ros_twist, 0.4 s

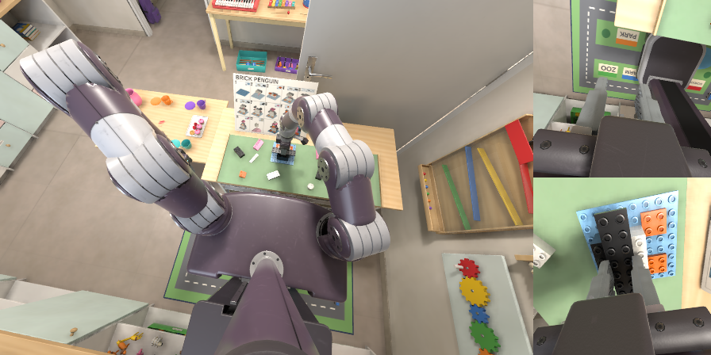R 479 -2 75, 0 0 -100, 100 -2 0, 25. L 232 389 208, 0 0 -100, 0 -100 0, 36. Base. Camera -3 12 895, 36 6 -93, 16 -99 0

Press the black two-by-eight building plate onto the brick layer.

right_twist: {linear: {x: -0.001, y: 0.009, z: -0.001}, angular: {x: 0.00, y: 0.00, z: 0.00}}
right_gripper: {position: 0.000}
left_twist: {linear: {x: 0.000, y: 0.000, z: 0.000}, angular: {x: 0.00, y: 0.00, z: 0.00}}
left_gripper: {position: 0.036}
cmd_vel: {linear: {x: 0.000, y: 0.000}, angular: {z: 0.000}}
